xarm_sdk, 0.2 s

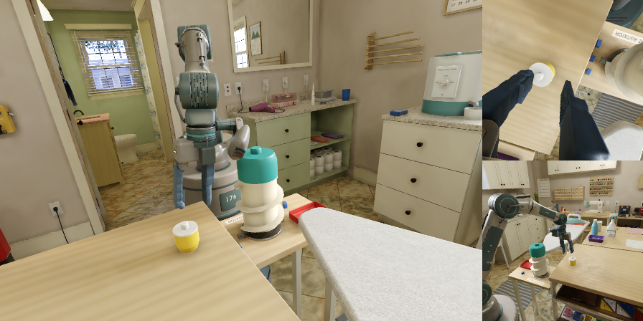R 497 -350 209, -3 -10 -99, 25 96 -10, 50. Camera 947 -611 481, -71 62 -34, 68 73 -9
arm.set_servo_cartesian([497.3, -350.2, 208.9, -174.1, -0.1, 165.7])
arm.set_gripper_position(472)

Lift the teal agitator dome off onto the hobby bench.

arm.set_servo_cartesian([494.7, -308.3, 240.5, -175.5, -0.3, 165.7])
